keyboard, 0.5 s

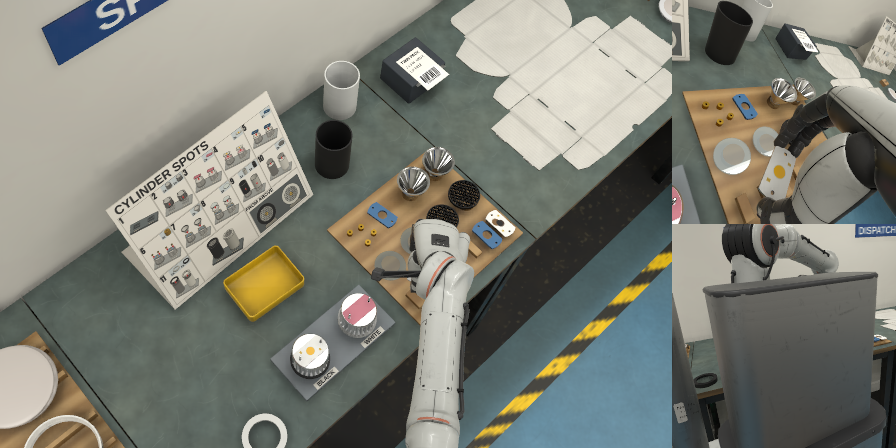R 231 1423 618, -1 100 1, 16 -1 99, 66, tips 22 23 176, 34 110 178, 9 110 178, -15 61 79, -31 60 72. Base. Camera 1566, 4 89 45, 100 -4 0

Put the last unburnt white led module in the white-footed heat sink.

> a64 r5 s39 e21 x15
